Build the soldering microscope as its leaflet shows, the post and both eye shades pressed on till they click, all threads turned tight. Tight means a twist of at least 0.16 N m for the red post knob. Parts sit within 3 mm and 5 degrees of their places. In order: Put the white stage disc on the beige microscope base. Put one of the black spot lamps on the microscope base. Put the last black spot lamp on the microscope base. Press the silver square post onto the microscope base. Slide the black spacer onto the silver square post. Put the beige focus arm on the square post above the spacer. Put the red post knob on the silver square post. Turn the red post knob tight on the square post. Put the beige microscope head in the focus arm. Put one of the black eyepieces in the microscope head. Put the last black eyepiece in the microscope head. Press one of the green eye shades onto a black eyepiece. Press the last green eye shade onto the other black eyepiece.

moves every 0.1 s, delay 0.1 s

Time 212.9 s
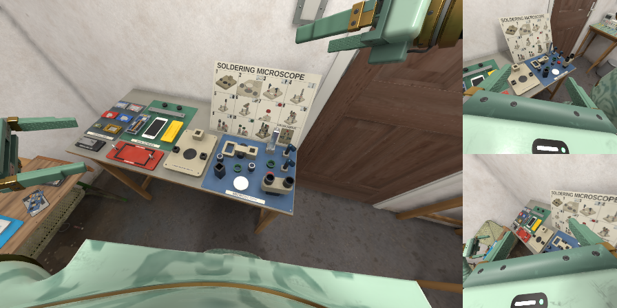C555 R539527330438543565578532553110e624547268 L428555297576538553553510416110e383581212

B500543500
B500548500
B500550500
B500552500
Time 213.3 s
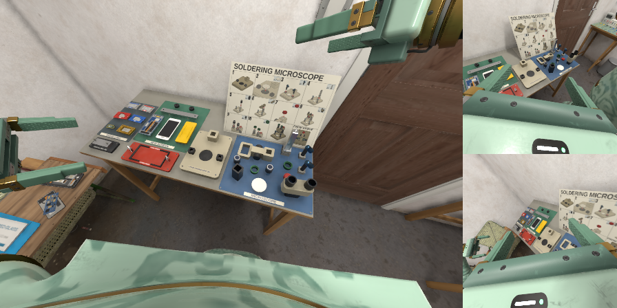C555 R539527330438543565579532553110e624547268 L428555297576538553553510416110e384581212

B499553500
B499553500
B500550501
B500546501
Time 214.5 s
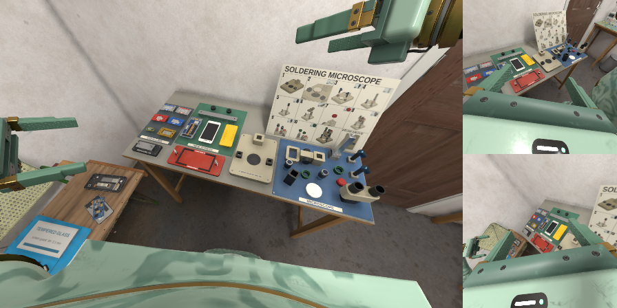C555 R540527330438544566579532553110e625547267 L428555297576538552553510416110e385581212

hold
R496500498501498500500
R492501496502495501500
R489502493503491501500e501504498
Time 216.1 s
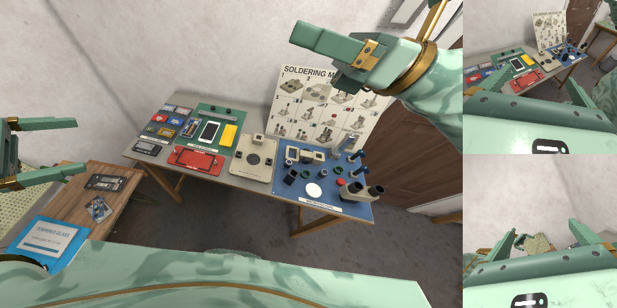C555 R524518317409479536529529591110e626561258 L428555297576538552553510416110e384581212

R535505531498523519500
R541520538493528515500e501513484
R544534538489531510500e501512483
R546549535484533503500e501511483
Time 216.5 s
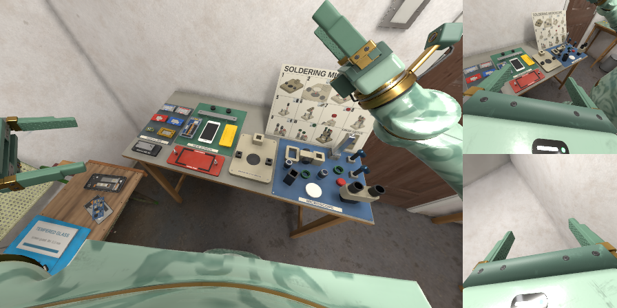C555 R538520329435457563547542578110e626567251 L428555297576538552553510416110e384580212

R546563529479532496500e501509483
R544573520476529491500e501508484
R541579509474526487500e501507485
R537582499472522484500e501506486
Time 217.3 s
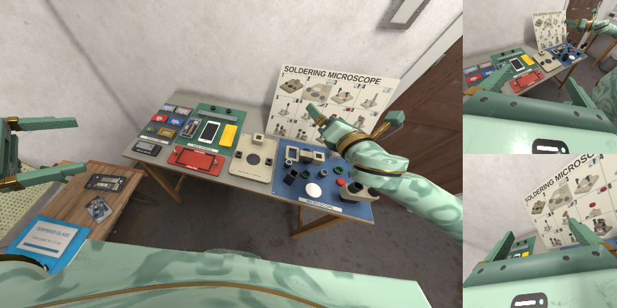C555 R572580338498525597593536492110e627573237 L428555297576538552553510416110e384581212

R515547473477503485500e500503493
R512536476482501488500e500502494
R509526480486500491500e500501495
R506518485489500493500e500501497
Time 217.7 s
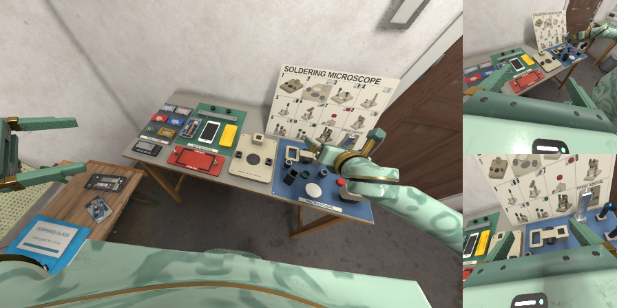C555 R579600326512554583598509480110e627574233 L428555297576538552553510416110e384581212

R503510492494500496500e499501499
R501504497e500501500
hold
hold
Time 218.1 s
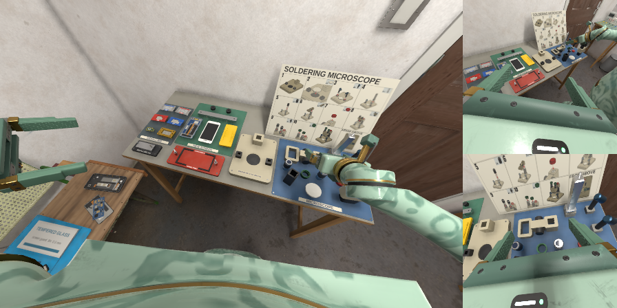C555 R581606322516561577598500480110e627574232 L428555297576538552553510416110e384581212

hold
hold
hold
R499499500
hold
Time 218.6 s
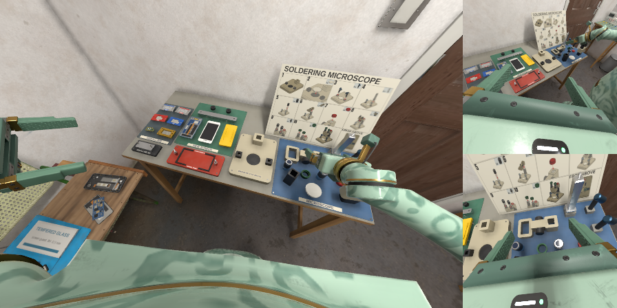C555 R581605322516561578598500480110e627574233 L428555297576538552553510416110e384581212

hold
hold
R499507490499507500494
R497515480499514500466
R494521470500522500500
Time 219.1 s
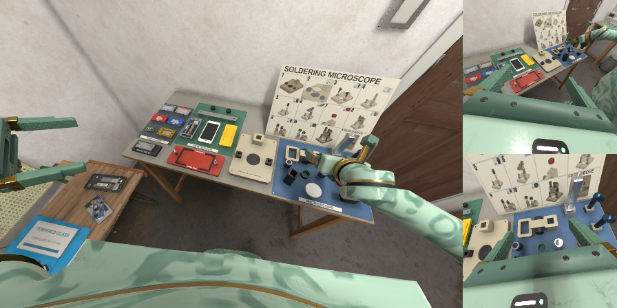C555 R580607321519562576597500476105e626577232 L428555297576538552553510416110e384581212

R492527462500528500500
R491529459499529500500
R492528462499526499500
R494523473499519499500
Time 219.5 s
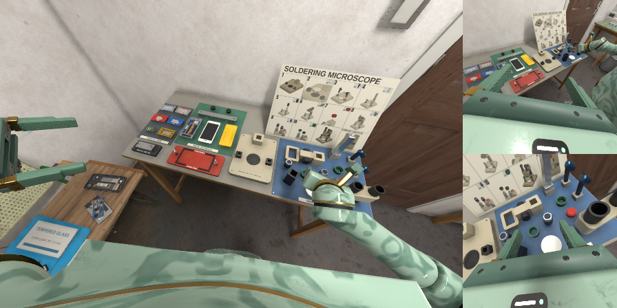C555 R578617306544562564582501443076e608596226 L428555297576538552553510416110e384580212

R496516486500510500500
R499509494500504500500
R500505496499502500500
R500502498
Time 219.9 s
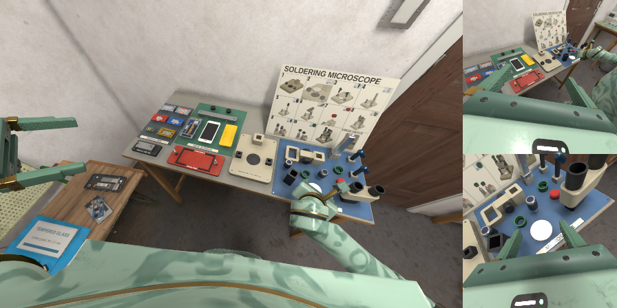C555 R576624298556562555570500429076e597602220 L428555297576538552553510416110e384580212

R499501499
hold
R500500500
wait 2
R503508505
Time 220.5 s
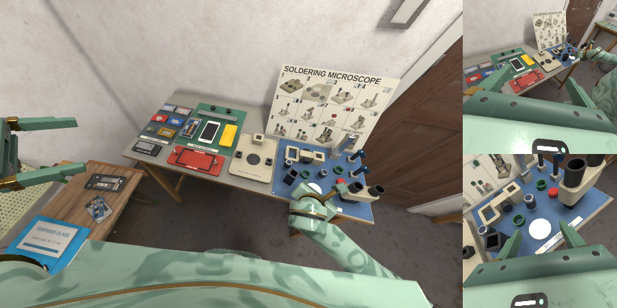C555 R576625298556563554569500428076e597603220 L428555297576538552553510416110e384581212

R506515510
R508517511501500500500
R507515509
R506511506
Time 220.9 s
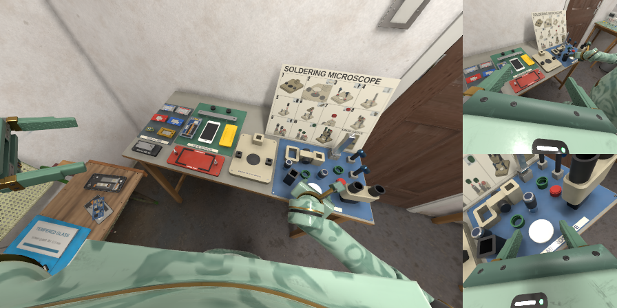C555 R578630301557562554569500428076e599601222 L428555297576538552553510416110e384581212

R504507504
R502504502
hold
hold
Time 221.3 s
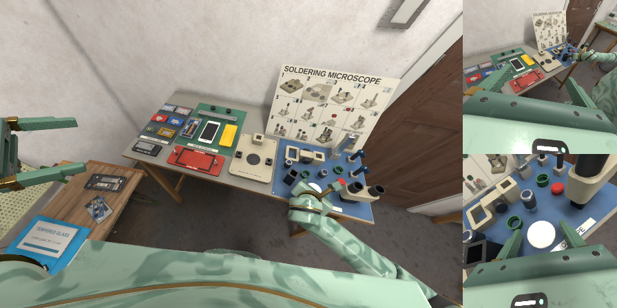C555 R580634303556562555569500428076e601601223 L428555297576538552553510416110e384581212

R500499500500500500460
R500499500500501500460
R500499500500500500460
R500500499500500500490
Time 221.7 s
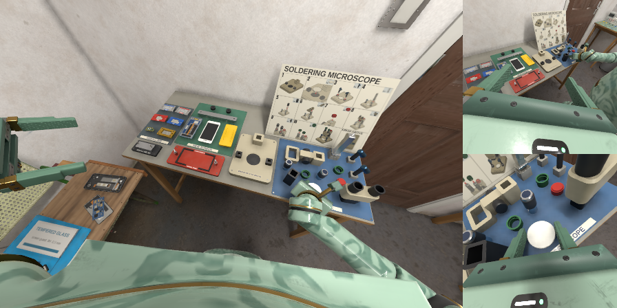C555 R579634303557562554569500428056e600601223 L428555297576538552553510416110e384581212

R500500500500500500490
R500500500500500500490
hold
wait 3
R500489500
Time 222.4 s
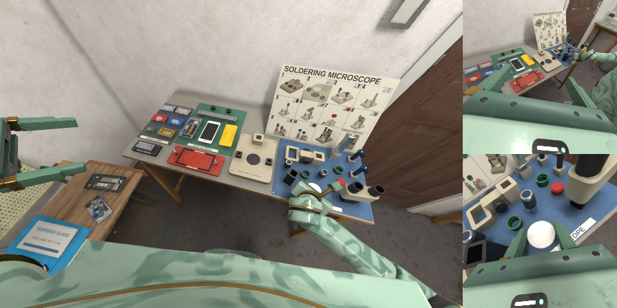C555 R580634303557562554569500428056e601601223 L428555297576538552553510416110e384581212

R499477501500499500500
R494466503500497500500
R488461507500495500500
R478462515500489500500
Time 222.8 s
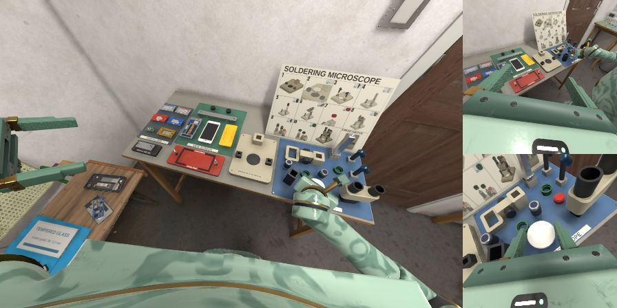C555 R578623304555562556572500430056e599601224 L428555297576538552553510416110e384581212

R468467522500483500500
R459479527501477500500
R453490530501473500500
R451497531500472500500
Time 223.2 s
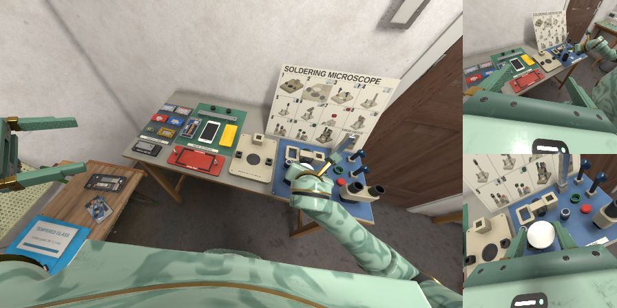C555 R563611314537562569588500453056e596602234 L428555297576538552553510416110e384581212

R450499531500471501500
R450501530500471501500
R450504529500471501500
R454514526500474501500
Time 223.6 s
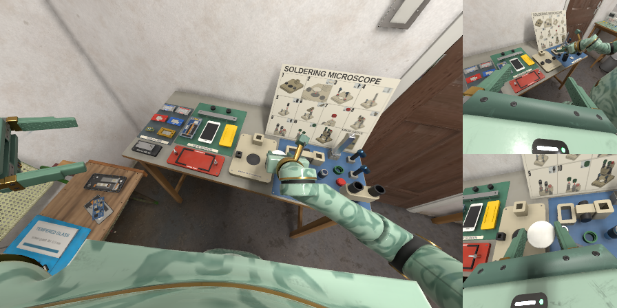C555 R541611328506562578600499493056e599596250 L428555297576538553553510416110e384581212

R460523522500478501500
R471531516500484501500
R482534509500490501500
R492528504
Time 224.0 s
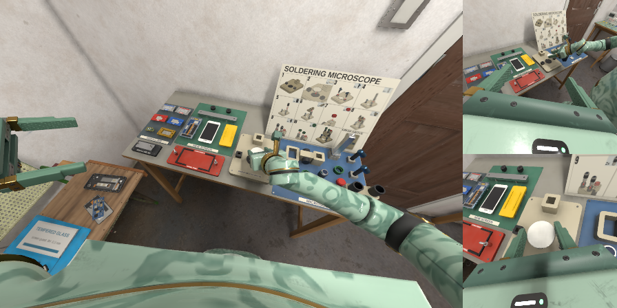C555 R525622336484562577598500521056e599591260 L428555297576538552553510416110e384581212

R498518501
R500510500
R500506499
hold
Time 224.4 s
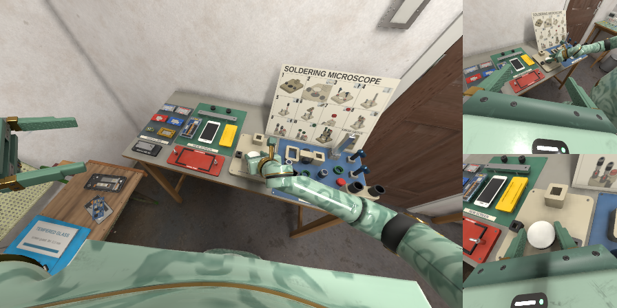C555 R524629337481562576597500524056e597592260 L428555297576538552553510416110e384581212

R500501500
hold
R500500500500499500500
hold
hold
